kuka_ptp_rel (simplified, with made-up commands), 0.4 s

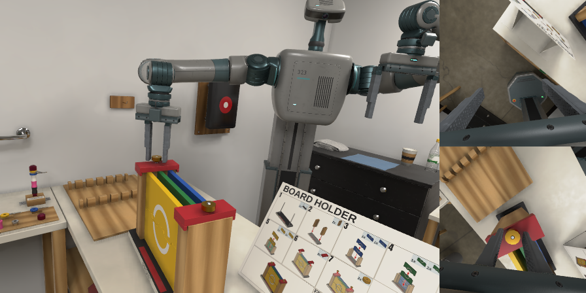R joints 49 80 -51 108 83 -90 -154, 480 -546 288, 0 0 -100, 2 100 0, 42. L joints 104 35 -83 116 -73 99 -97, 504 134 496, 0 0 -100, 0 -100 0, 128. Torso joints 887. Base. Camera 1304 -317 551, -97 -4 -24, -6 99 10

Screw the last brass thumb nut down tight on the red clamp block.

R: PTP_REL {A1 0.07, A2 -0.07, A3 0.09, A4 -0.03, A5 0.02, A6 -0.24, A7 -0.34}
R: GRIP(7.0)
